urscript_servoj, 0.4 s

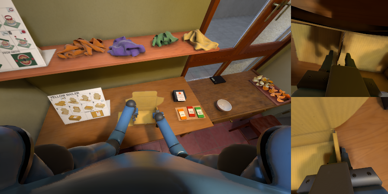R joints -20 -4 85 -16 -53 22, 502 -115 28, 53 -4 -84, 5 -100 8, 15. L joints -15 8 81 0 -89 18, 469 111 42, 0 0 -100, 5 -100 0, 40. Torso joints 819. Base. Head 0 56. Camera 101 -1 913, 56 0 -83, 0 -100 0
servoj([-0.3480, -0.0650, 1.4920, -0.2817, -0.9237, 0.3915]) # right
rq_move(213) # right
servoj([-0.2627, 0.1385, 1.4118, -0.0021, -1.5527, 0.3145]) # left
rq_move(146) # left
set_torso([0.819])
set_base([0.000, 0.000, 0.0000])
set_head([-0.0006, 0.9768])

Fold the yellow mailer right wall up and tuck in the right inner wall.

servoj([-0.3697, -0.0629, 1.4723, -0.3519, -0.9142, 0.4362]) # right
rq_move(228) # right
servoj([-0.2598, 0.1467, 1.3419, 0.0010, -1.4865, 0.3113]) # left
set_base([0.000, 0.000, -0.0001])
set_head([0.0017, 0.9770])
